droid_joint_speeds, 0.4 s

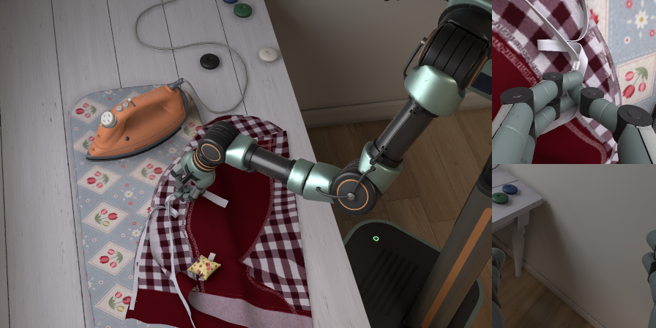R joints -47 21 137 -37 -42 127, 378 -349 258, 85 -31 -43, -16 -92 35, 126, tips 0 -75 146, 12 74 147, -12 74 147. L joints 5 26 80 -158 66 -12, 514 441 68, 34 9 -94, 93 -16 32, 0, tips 0 3 145, 12 0 145, -12 -3 147. Torso joints 853. Camera -117 1361 1650, 28 -54 -79, -84 -54 8

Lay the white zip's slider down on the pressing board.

[0.00, 0.00, 0.00, -0.01, 0.00, 0.01, 0.00, 0.000, 0.000, 0.000, 0.000, 0.000, 0.000, 0.000, 0.000, 0.000, 0.38, -0.15, -0.53, -0.11, -0.15, -0.04, 1.00, 0.000, 0.000, 0.000, 0.000, 0.000, 0.000, 0.000, 0.000, 0.000, 0.000]
